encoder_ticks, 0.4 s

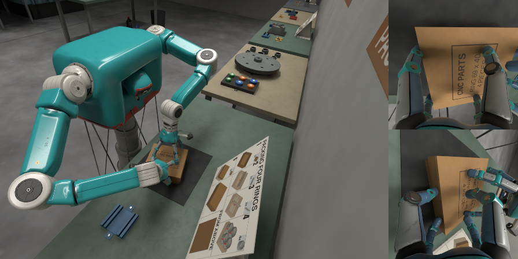R joints 22 61 -36 114 99 -68 -19, 338 -211 67, -13 67 -73, 59 64 49, 70, tips 0 -45 123, 38 0 123, 0 39 123, -44 0 122. L joints 91 7 -95 94 -100 59 74, 312 -110 56, 3 -19 -98, 83 -54 13, 126, tips 0 72 124, 73 0 123, 0 -72 123, -72 0 123. Torso joints 481. Base. Camera 608 -690 766, -23 72 -65, 92 38 9
2302,2739,1643,3347,3175,1280,1828,70,0,-45,123,38,0,123,0,39,123,-44,0,122,3086,2130,970,3115,914,2714,2892,126,0,72,124,73,0,123,0,-72,123,-72,0,123,481,0,0,2048

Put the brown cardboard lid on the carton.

2295,2766,1673,3348,3222,1266,1807,81,0,-47,123,47,0,123,0,47,123,-47,0,123,3100,2175,984,3182,910,2716,2912,122,0,72,123,55,0,128,0,-63,127,-72,0,123,481,0,0,2048
